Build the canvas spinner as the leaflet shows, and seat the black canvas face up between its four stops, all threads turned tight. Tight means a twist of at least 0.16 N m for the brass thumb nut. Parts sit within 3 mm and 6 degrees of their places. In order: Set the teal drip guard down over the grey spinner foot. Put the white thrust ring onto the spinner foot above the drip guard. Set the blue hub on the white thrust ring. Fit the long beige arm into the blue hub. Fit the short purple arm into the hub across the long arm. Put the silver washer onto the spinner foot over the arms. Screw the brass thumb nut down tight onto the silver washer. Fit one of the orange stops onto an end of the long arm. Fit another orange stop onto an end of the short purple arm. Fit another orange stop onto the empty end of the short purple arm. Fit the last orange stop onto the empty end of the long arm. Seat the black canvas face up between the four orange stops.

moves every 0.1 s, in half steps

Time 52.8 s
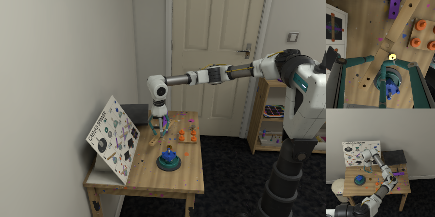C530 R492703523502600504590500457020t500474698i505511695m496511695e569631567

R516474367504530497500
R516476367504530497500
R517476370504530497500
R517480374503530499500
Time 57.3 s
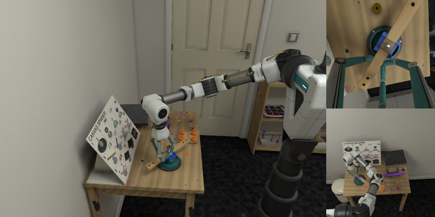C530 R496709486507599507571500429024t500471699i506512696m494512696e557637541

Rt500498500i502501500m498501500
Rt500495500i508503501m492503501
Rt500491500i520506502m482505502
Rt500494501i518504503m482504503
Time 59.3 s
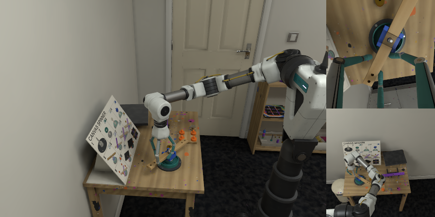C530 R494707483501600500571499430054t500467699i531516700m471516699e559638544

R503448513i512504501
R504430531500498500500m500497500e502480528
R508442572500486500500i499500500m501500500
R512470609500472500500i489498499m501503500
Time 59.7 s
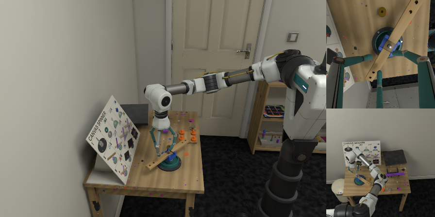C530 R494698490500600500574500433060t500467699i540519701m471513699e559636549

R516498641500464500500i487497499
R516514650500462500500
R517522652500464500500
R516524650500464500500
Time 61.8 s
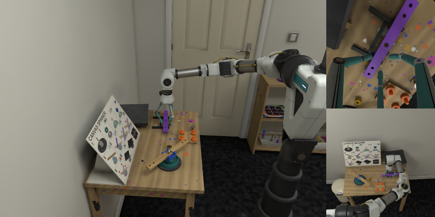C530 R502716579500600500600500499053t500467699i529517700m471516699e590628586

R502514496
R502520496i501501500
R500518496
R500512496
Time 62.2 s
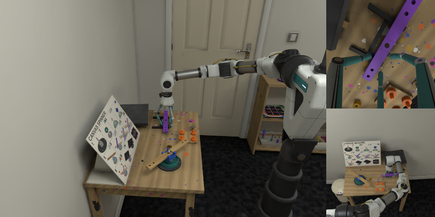C530 R502719578500600500600500499058t500465699i530518699m469518699e590629586

hold
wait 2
R503496499t500502500i498499500m502499500
Rt500504500i496497500m504498500
Rt500504500i496497500
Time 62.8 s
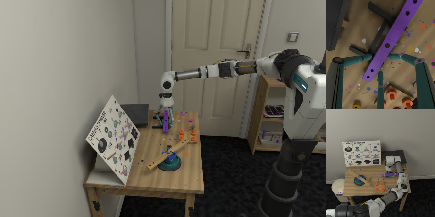C530 R502720578500600500600500499054t500467699i529517700m471517699e589629585

Rt500504500i496497500m504498500
Rt500504500i496498500m504498500
Rt500504500i495498500m504498500
Rt500504500i496498500m504498500
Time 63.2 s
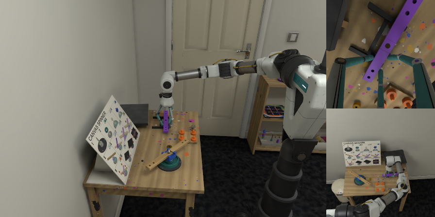C530 R502720578500600500600500499043t500472699i523513699m476514699e590629585

Rt500504500i496498500m503498500
Rt500499500i500499500m503497500
Rt500499500m503497500
Rm504497500
Rm504497500
Rm504497500
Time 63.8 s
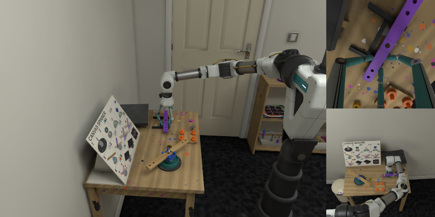C530 R502720578500600500600500499038t500471700i522512700m482511700e590629585

Rm504497500
Rt500507499i492496498m506496498
Rt500518495i479488493m519488492
Rt500528490i468481486m530481485
Rt500531489i473480487m528478485
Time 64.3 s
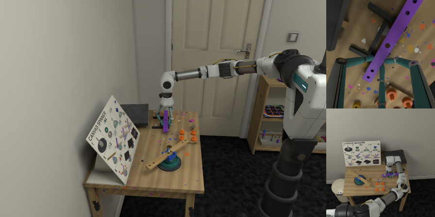C530 R502720578500600500600500499021t500473699i507510696m495510696e590629585

Rt500534488i484479491m518477489
R502488496t500531490i487478491m514475490
R503476495i487477491m513474490
R504460488i488477491m512474490
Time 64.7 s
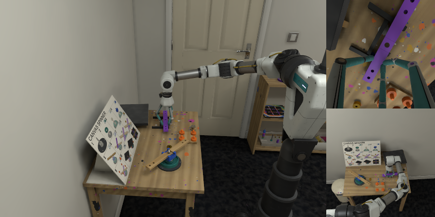C530 R502719578500600500600500499019t500473699i506509696m497510695e590629586

R505452473m511474491
R509452442501488503500t500532489i489477492m510473491
R514458411502476501500i490477492m509473491
R519464388504466502500i491477492m508473491
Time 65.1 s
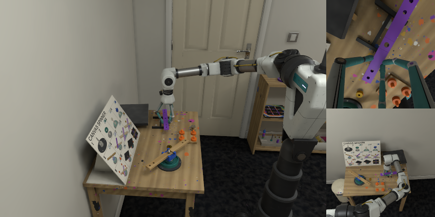C530 R503712570499600500600501504019t500472699i506508696m497508696e591627587

R519466375504464502500i492477493m507473492
R519470370504466502500t500534489i493477493m506473492
R520470369502466501500i494477493m506472492
R520472369503466499500i495477493m505472492
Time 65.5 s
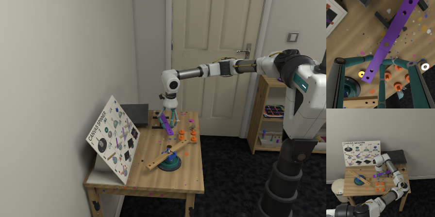C530 R506707549498600503597501525019t500471699i506507696m496508696e588627585

R520472369502466501500i496476493m505473492
R520472369504466502500
R522472370504466502500
R520472369502466501500
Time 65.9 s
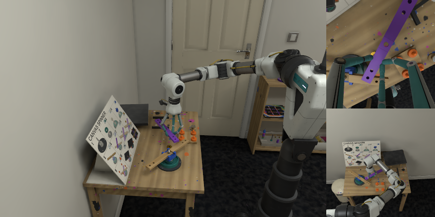C530 R509702527496600504590502544018t500471699i506507696m497507696e581629580

R520472369503466499500
R519472370502466501500t500535488i496476493m504474493
R519474370504464502500
R519482379504464502500
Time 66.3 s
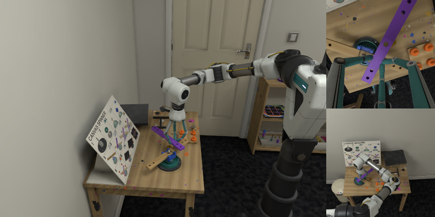C530 R512698505495600505579501561018t500470699i507506696m497507696e572630570

R517490392504468502500
R514504420502478501500
R510514445
R506514471
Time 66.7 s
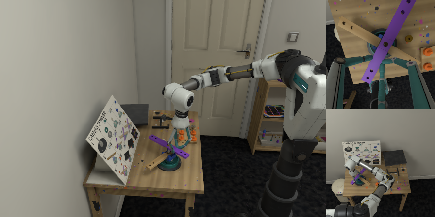C530 R514698490494600505569500573018t500470699i507506696m497507696e565632562

hold
hold
hold
R503498499
hold
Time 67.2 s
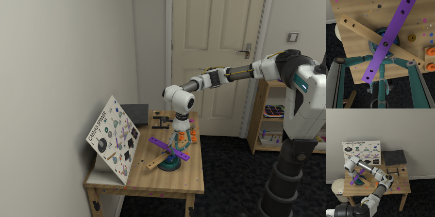C530 R514700489494600505569501573018t500470699i507506696m497507696e565633561

R504498500500502500500
R508498502502506501500
R508500502502508501500
R507502499
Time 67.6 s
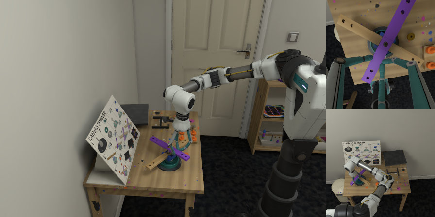C530 R515700489494600506571501571018t500470699i507506696m497507696e565633561

R505504498
R504508497t500537487m503475493
R501510498
R501512498
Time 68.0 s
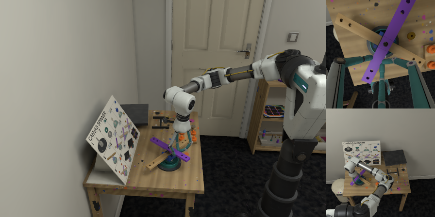C530 R515702489494600506571500570018t500470699i507506696m497507696e566634561

R501510498
R502510496
R502510496
R502512496
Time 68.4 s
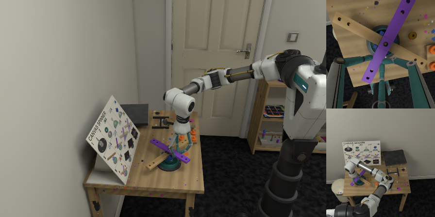C530 R515704489494600506571500570018t500470699i507506696m497507696e566635561

R501512498
R501512498
R503512499
R503512499i496477494m502475494
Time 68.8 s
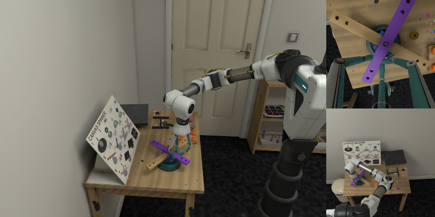C530 R515706489494600506571500570018t500470699i507506696m497507696e566636561

R503512499
R501512498
R501510498
hold
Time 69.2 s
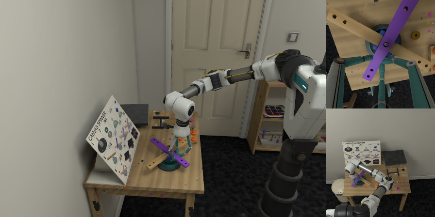C530 R515709489494600506571500570019t500470699i507507696m496507697e567636561

hold
hold
Rt500528491i493489496m506486495
Rt500510498i499494499m501494499
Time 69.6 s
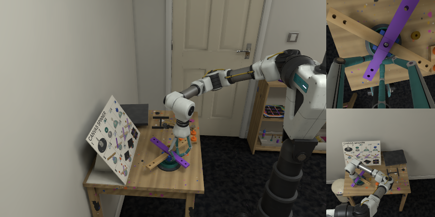C530 R515709489493600506571501570019t500471698i507507696m497508697e567637561

Rt500499500i501500500m499500500
R504498497t500498500m498500500
Rt500498500i502500500m498500500
Rt500499500i502500500m497500500
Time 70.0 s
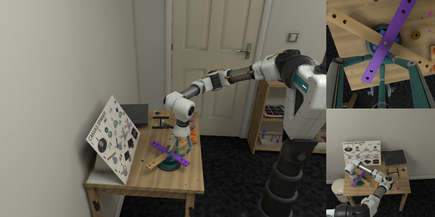C530 R515709489494600506571501570024t500467699i508508697m495509697e567637561

Rt500495500i508503501m492503501
R501498498t500491500i518508502m482507502
Rt500493500m481507502
Rt500498501i511505502
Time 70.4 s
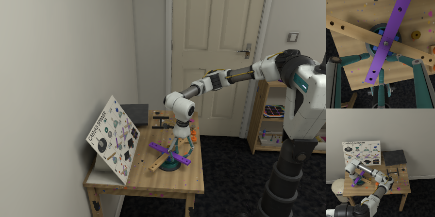C530 R515709489494600506571500570051t500459699i522515698m477516699e567637561

Rt500503501i510503502m492502501
R502498496498500499500t500504501i509502502m495500501
R502498496497498496500t500504500i509502502
R502498496t500504500i510502501m497499500
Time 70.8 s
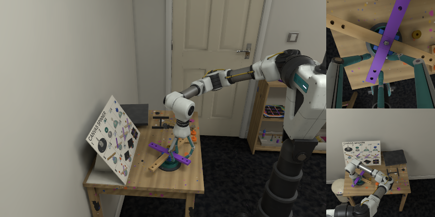C530 R516709489495600505571500570054t500464700i525516699m471518700e567637561

R500498496497498496500t500504500
R501498494496498495500i509502501m498498500
R501498494496498495500i509502501
R501498494496498495500i509501501m500497500
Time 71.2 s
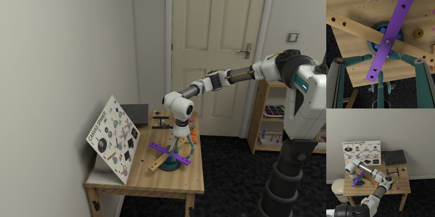C530 R516709488497600503570500571055t500467700i529518699m470518700e567637560

R501498494497496496500
R501498494496496498500i507500501
R501496494496498498500i506499501
R501492494496498498500m501498499
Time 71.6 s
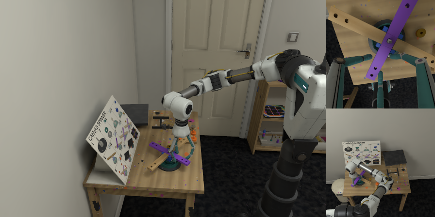C530 R517708487499600501569500572056t500467700i531519700m470516700e567637560

R502482496497498496500i505497501
R503460504i503497501
R508440520i502497500
R519446559500496500500i498497500m500501501
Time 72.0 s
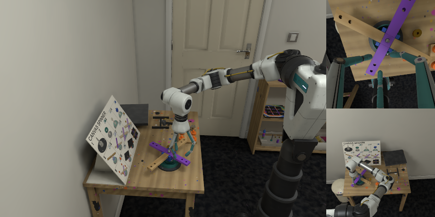C530 R517702489500600500568500573056t500467700i534516700m471515699e567635561

R535466599500492500500i495500499
R544490630500490500500i495501499
R549504642500488500500
R549512646500490500500
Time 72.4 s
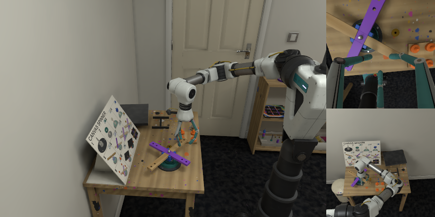C530 R524700511500600500564500577054t500467700i529517699m471516700e578630577

R548514644500490500500i499500500
R548514644501490498500
R548514644501490498500
R548514644501490498500
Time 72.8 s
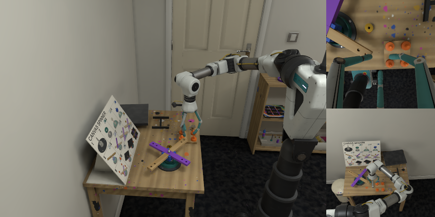C530 R532703536500600500559500580053t500467700i528517699m471516700e597624592

R546514643500490500500
R546516643500488500500
R544520642500488500500
R542532629502490501500
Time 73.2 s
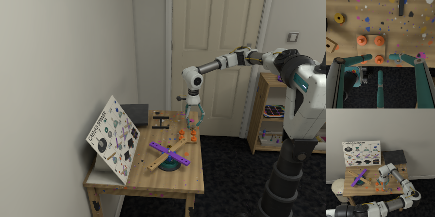C530 R539707561500600499554500584053t500467700i528517699m471516700e614615600

R537544609502492501500
R526550572
R515546541
R506530514
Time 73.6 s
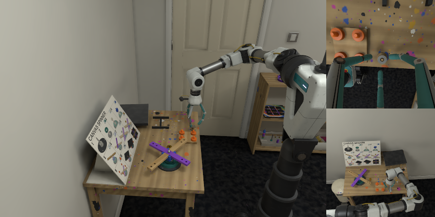C530 R543715573500600500551500586053t500467700i528517699m471516700e622612603

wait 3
R502498496
hold
hold
R502498496
hold
hold
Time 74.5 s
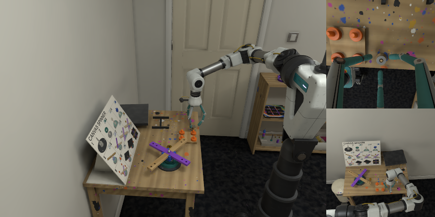C530 R543716573500600500552500586053t500467700i528517699m471516700e622613602

R500506496t500502499i498499499m503499499
R500514496t500509498i491494498m511495497
R501514498t500503500i499499500m502499500
Rt500505499i494496499m506496499
